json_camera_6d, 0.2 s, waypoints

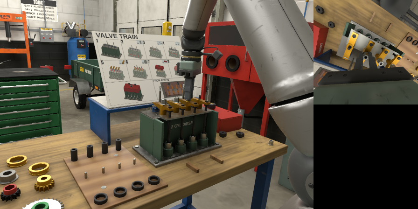R 112 -32 815, -4 97 26, -41 22 -89, 16. Base. Camera 366, 4 -97 -26
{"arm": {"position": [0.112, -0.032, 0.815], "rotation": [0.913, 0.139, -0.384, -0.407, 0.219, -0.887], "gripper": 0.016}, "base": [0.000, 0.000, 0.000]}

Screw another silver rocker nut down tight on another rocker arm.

{"arm": {"position": [0.112, -0.031, 0.815], "rotation": [0.716, 0.205, -0.668, -0.697, 0.162, -0.698], "gripper": 0.000}, "base": [0.000, 0.000, 0.000]}
